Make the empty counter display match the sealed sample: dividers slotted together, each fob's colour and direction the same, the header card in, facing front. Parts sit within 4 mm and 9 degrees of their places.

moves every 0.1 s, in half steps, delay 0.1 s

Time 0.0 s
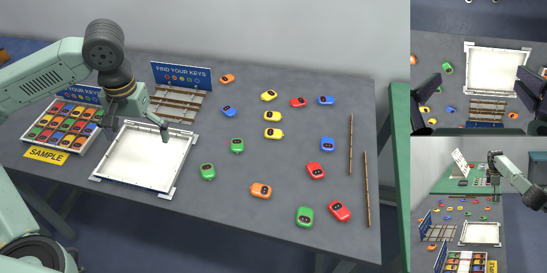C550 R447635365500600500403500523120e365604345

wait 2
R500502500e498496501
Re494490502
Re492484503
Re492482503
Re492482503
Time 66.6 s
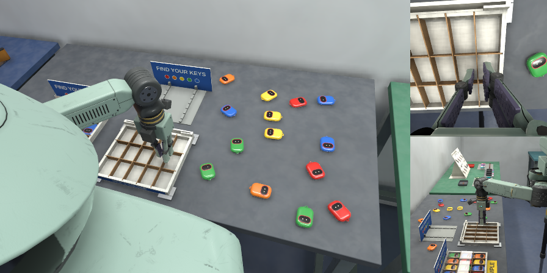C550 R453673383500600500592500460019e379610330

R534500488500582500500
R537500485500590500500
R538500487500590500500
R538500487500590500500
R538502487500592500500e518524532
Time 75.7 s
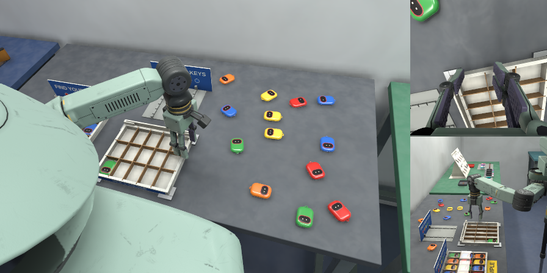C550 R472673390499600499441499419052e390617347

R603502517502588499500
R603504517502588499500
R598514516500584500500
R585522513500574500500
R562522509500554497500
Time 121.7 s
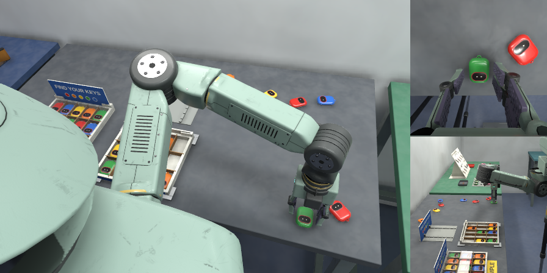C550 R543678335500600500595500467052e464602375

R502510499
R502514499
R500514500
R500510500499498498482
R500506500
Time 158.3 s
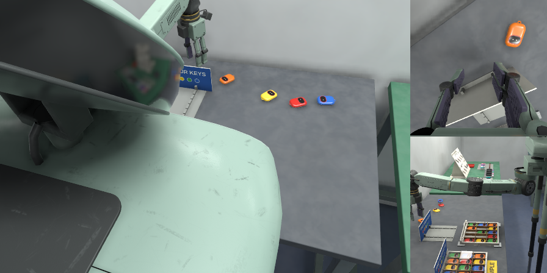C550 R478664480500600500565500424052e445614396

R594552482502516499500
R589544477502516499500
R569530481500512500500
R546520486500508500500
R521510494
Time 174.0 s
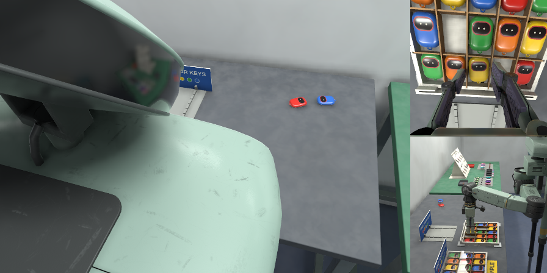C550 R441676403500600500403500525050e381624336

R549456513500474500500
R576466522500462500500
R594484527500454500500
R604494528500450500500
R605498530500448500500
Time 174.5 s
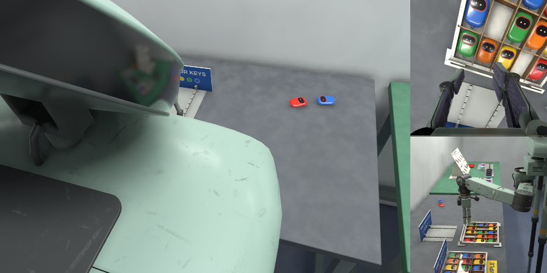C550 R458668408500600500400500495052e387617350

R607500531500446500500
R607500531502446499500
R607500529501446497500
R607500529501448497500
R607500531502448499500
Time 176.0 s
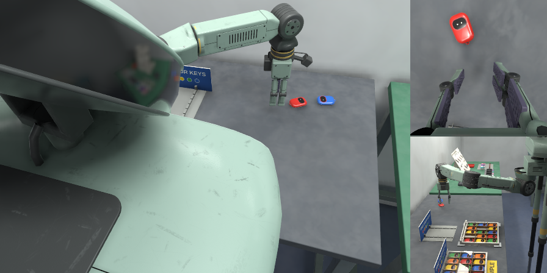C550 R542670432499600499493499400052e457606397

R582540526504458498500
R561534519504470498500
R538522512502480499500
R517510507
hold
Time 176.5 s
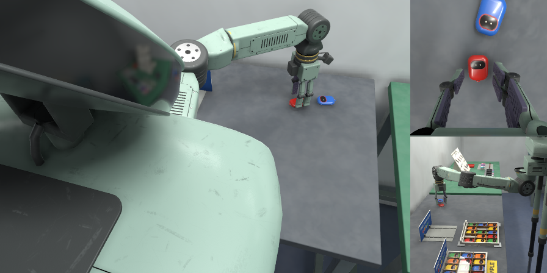C550 R559677437499600499522500402052e478612398

hold
hold
hold
R500508500
R501516502501500497500
R501518502
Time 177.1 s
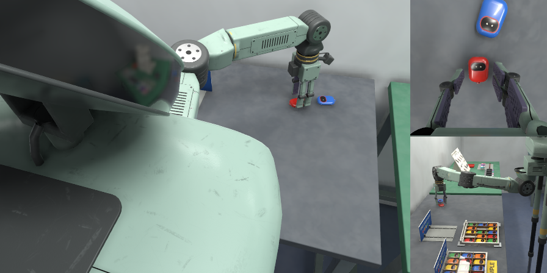C550 R559678437500600500522500402052e478613398

R500514500500500500482
R500508500
hold
hold
hold
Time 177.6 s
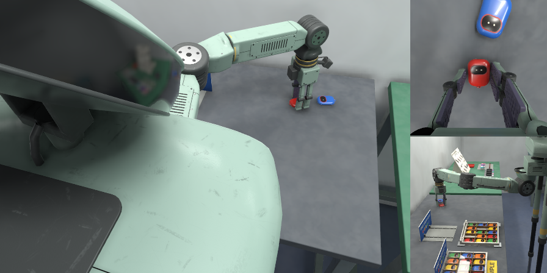C550 R559681437500600500522500402040e478614399

R500490500
R500480500500500500494
R500474500
R500474500
R500484500
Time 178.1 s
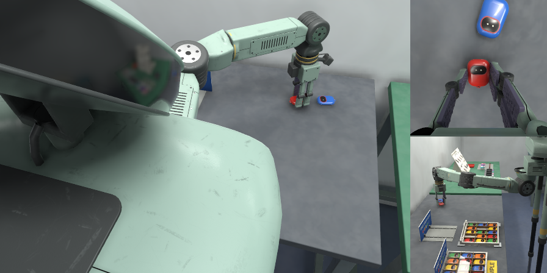C550 R560678437500600500522500402039e478612398

R500494500
hold
hold
R487498493500508500500
R470496486500516500500
R443492475500530500500
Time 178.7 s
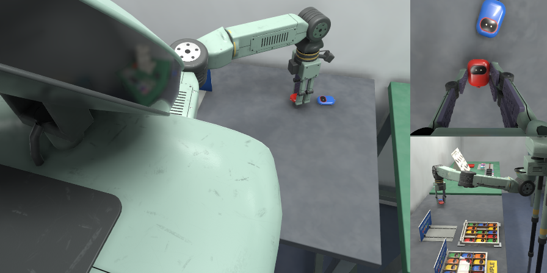C550 R559676437500600500520500402039e477611398

R421488464498542501500
R404486456498550501500
R398486453498554501500
R395486452498556501500
R394486450498556501500
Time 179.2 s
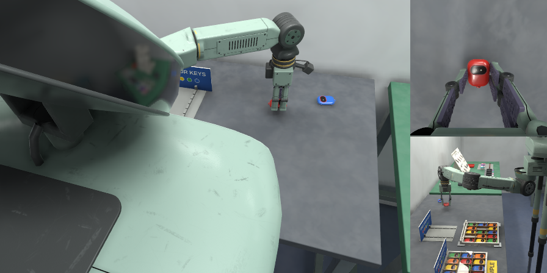C550 R538673427501600501483501402039e453607397

R393486451496556502500
R395486452496556502500
R394486450498556501500
R393486448498556501500
R394486450498556501500
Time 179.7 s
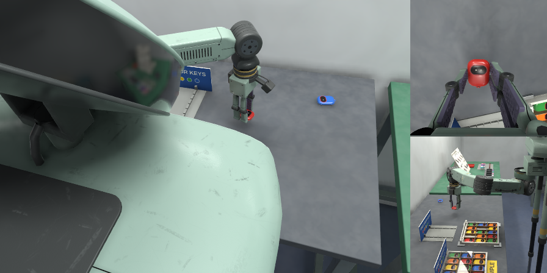C550 R511669414501600501437501422039e424606386

R393488451497558504500
R393492453497556504500
R393496451498556501500
R394498450498556501500
R393500451498558501500
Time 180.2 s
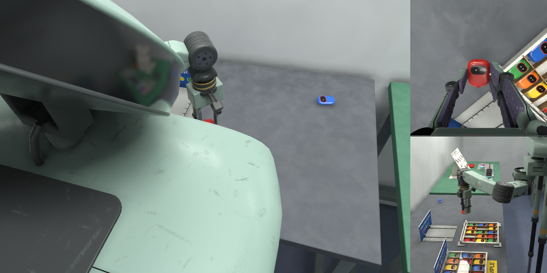C550 R483666402501600501407501463039e399610367

R395500452498556501500
R398504453499554503500
R402516456499552503500
R412526459498548501500e463516391
R433538469498536501500e475506410
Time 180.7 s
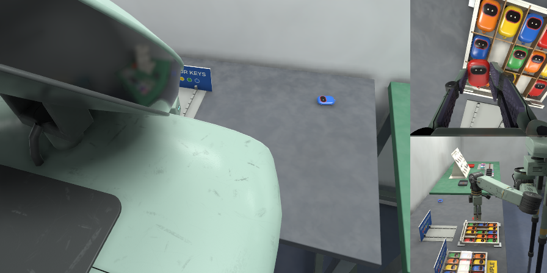C550 R456667389500600501401500512039e382620338

R460542482499522503500
R482538491
R495524498500504500500
R498510501
hold
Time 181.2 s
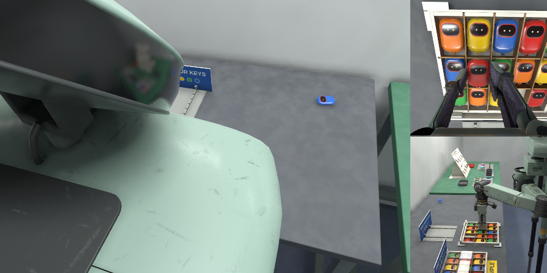C550 R446677384500600500405500531039e378623325

R500500500
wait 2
R502500499500506500500
R503500501500512500500
R503500501
R500500500500502500514
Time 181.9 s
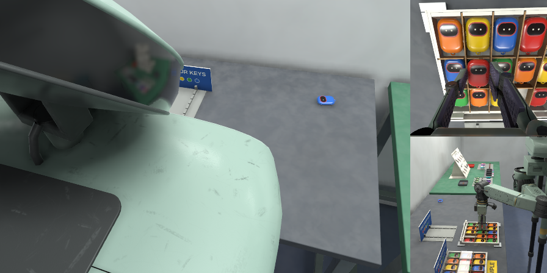C550 R446677384500600500406500535039e378624325

R500500500500500500508
hold
hold
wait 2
R503490501500498500505
R508478503500496500500
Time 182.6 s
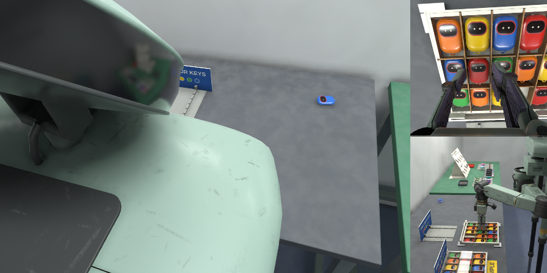C550 R446677384500600500407500536047e378624325

R528462511500490500500
R548456520500482500500
R573466530500472500500
R591482535500466500500
R599494537500462500500
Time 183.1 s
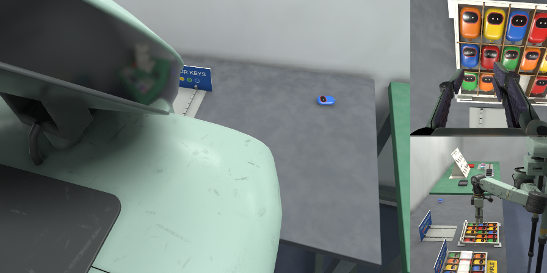C550 R456668388500600500403500523052e382617337

R603498540500460500500
R600500539500462500500
R605500539502462499500
R600502539502462499500
R603500540501460497500
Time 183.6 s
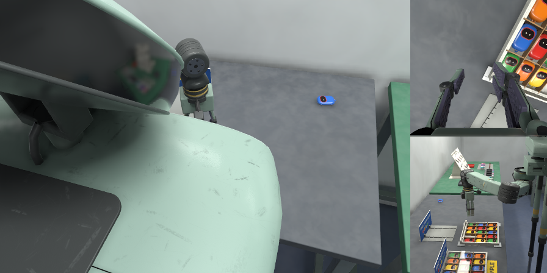C550 R483668398499600499401499489052e399608366

R600500539501460497500
R600500539502462499500
R601500541502462499500
R601500541502462499500
R601500541502460499500
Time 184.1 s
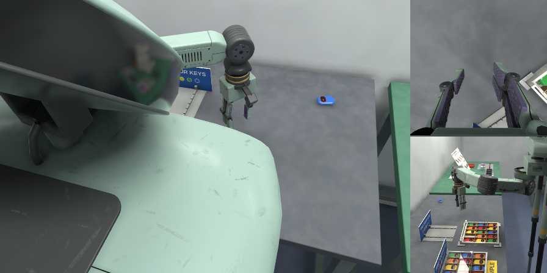C550 R510668409499600499411499455052e423604385

R603500540502460499500
R604500542502460499500
R602502543502460499500
R602502543502460499500
R599502542503462496500
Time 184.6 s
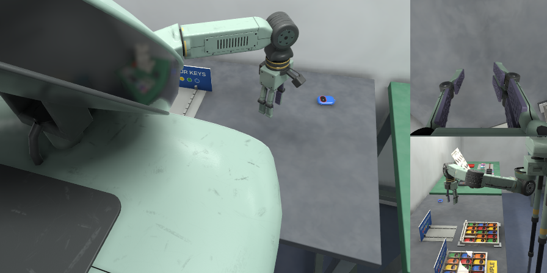C550 R537668419499600499433498426052e451603395

R601502541503462496500
R599506542502462499500
R601516541502462499500
R597526541502462499500
R589536538502464499500
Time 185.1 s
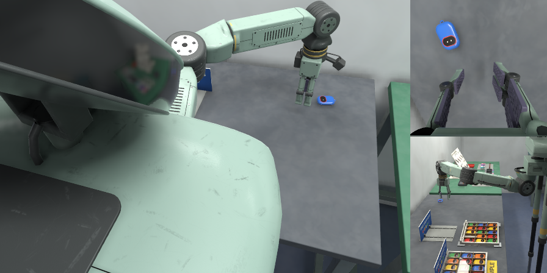C550 R564669430500600499463499407052e480607397

R580542534504468500500
R558536527504476500500
R536524518502486499500
R515512512
R503506505502498499500
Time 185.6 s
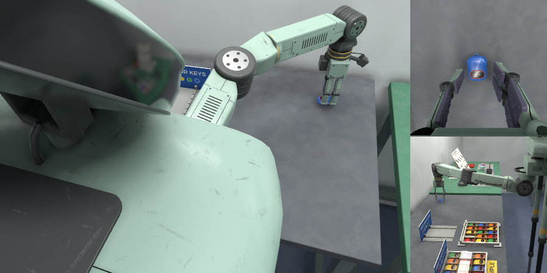C550 R582677437500600499487499401052e505615391

hold
hold
R498500501
hold
R498504501
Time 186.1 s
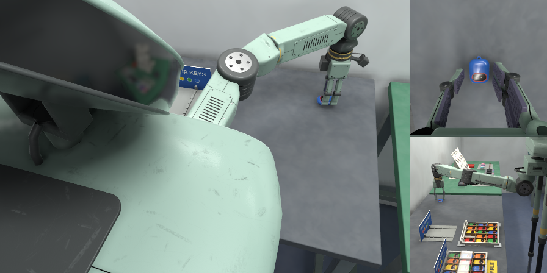C550 R583678437500600500488500401052e505616391

R496512500500498500500
R495516498500496500500
R497516499
R500510500502500499482
R500506500
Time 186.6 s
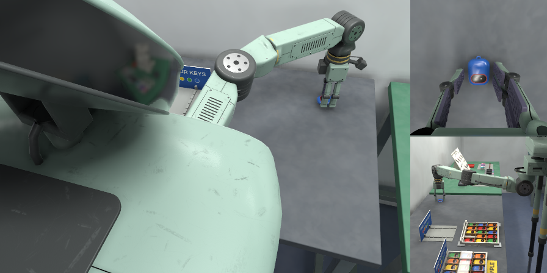C550 R582681437500600500490500401052e504617392

R498502501500500500500
hold
R500496500
R502486499
R502476499500500500494
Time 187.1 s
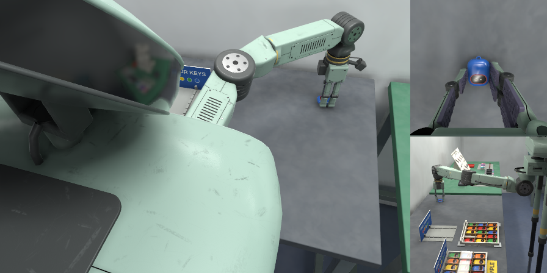C550 R582681437500600500489500401039e504617392

R500472500
R498478501
hold
R500498500
hold
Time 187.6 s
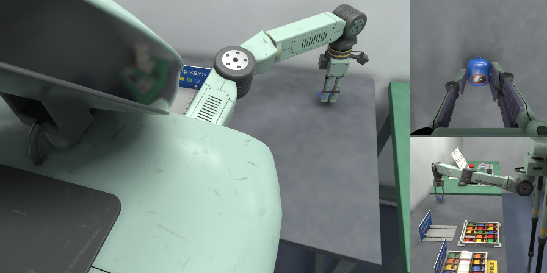C550 R582676437500600500489500401039e504614391

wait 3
R487498497500496500500
R470496495500492500500
R443492489500486500500
R420490484500480500500
R402490480497474499500
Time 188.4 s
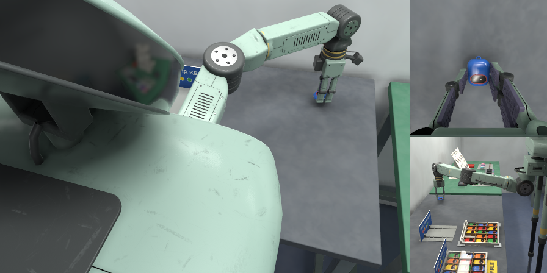C550 R576675436500600501495501400039e495612394

R393488478497472499500
R388490478498472501500
R388488478496472502500
R388488478496472502500
R388488478498472501500e393466478
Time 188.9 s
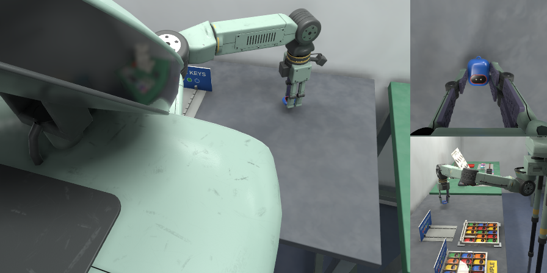C550 R549672431501600501519501402039e464604397

R388490478498470501500e398466471
R390490477496472502500e398488471
R388488478498472501500e394506468
R388488478498472501500e397504460
R391488479498470501500e406490451
